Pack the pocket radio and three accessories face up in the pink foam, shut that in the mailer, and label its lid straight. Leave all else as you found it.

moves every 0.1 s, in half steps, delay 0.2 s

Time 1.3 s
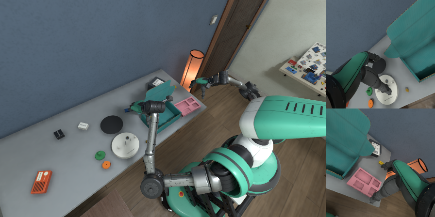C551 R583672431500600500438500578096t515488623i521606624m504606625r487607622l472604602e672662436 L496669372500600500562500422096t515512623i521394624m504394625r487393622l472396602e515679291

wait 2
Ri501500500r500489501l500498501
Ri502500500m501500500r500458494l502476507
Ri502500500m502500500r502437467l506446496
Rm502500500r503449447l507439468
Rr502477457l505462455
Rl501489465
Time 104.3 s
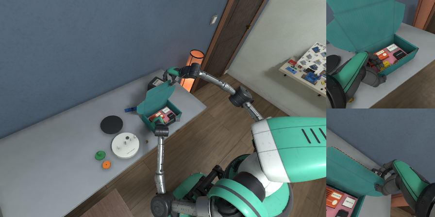C551 R532658432489598513435482574027t515526624i524567625m506568625r490540566l479539560e634645401 L531709383539589522549500413026t515474624i524433625m506433626r490460566l478461560e530701273

hold
Rt500505500i500495500m500495500 Lt500495500i500504500m500506500
hold
Rt500505500i500495500m500495500 Li500504500m500506499
Rt499504500i500495500m500495500 Lt500496500i500505500m500506499
Rt499504500i500495500m500495500 Lm500505500
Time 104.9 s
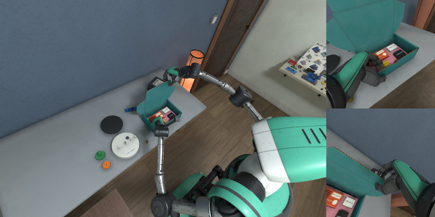C551 R532658432489598513435482574020t516529624i524564625m506564625r490540566l479539560e634645401 L531709383539589522549500413019t515471624i524436625m506437626r490460566l478461560e530702273

Rt500504500i500495500m500495500 Lt500497500i500505500m500504500
Rt500504500i500495500m500495500 Lt500496500i500505500m500505500
Rt500504500i500495500m500495500 Lt500496500i500505500m500505500
Rt500504500i500495500m500495500 Lt500496500i500505500m500505500
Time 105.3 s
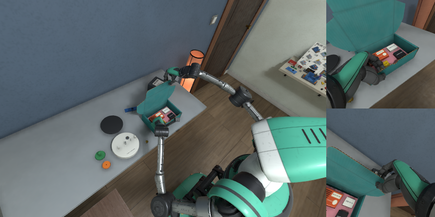C551 R532657432489598513435482574009t515534624i524558625m506558625r490540566l479539560e634645401 L531709383539589522549500413010t515467624i524441625m506443625r490460566l478461560e530702273

R502500500t500505500i500495500m500495500 Lt500496500i500502500
Rt500502500i499497500m500499500 Lt500496500i500500499m500501500
Rt502515494i497493497m499493496r500500499l500501499 Lt501493498i499506498m499504498
Rt504530485i496486493m499486491r500500497l501500497 Lt503478491i497513495m499511494r500500497l501500498
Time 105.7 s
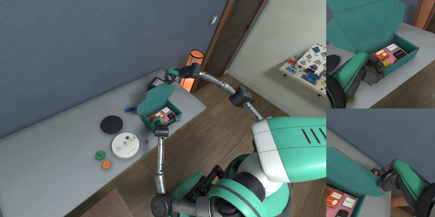C551 R532657432489598513435482574001t515537625i525553626m506553626r490540566l479539560e634645401 L531709383539589522549500413002t515463624i524445626m507448626r490460566l478461560e530702273

Rt506539476i495481489m498481487l501500497 Lt505466481i495520491m498518489
R503500497507500505500t506537478m500482488r500500497l501500497 Lt505463478i495521490m498519488r500500497l501500497
R512500489518500514500i494481490m501481488r500500497l501500497 Lt505462478i494521490m497519488r500500497
R518504479526500523500t505536479e557518526 Lr500500497l501500497
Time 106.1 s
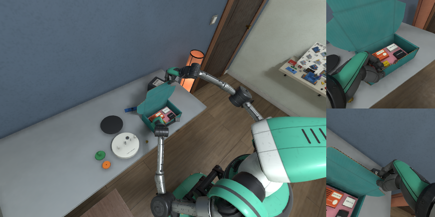C551 R532658432489598513435483574000t515540624i524552625m503552625r490540564l479539558e634645401 L531709383539589522549500413000t516461624i524446625m507449625r490460565l479461559e530702273

R523508474526500525500r500500497l500500498 Lr500500497
R524512472526500525500 Lm498518489r500500497l500500498
R522518472526500525500i494480490r500501497l500500498 Lt504462478l500500498
R521522475528500522500 Lr500499497l500500498
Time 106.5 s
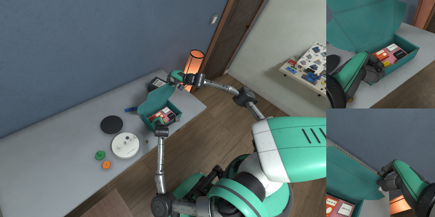C551 R535658429475592529439461569000t516541623i525552625m507552625r490540560l479539555e644648406 L531709383539589522549500413000t516461624i525447625m506450625r490460561l479461555e530702273

R519526477528500522500
R514530482526500523500t504534480i494478489r500501498l500501499
R511532487526500523500 Lr499499499l500499499
R508534490526500523500e518532500
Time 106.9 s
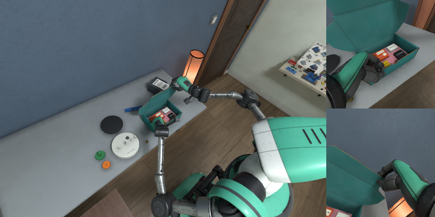C551 R540660424459577548449437558000t515542623i524553626m507553625r490541558l479539553e654655408 L531709383539589523549500413000t516461624i525447626m506450625r490459558l479461553e530702273

R505538493526500523500t505535480i494479490m498480488r499502499l500501499e514532499
R501542496525500521500 Lr500498499l500499499
R500546498522500517500
R498544500518500514500
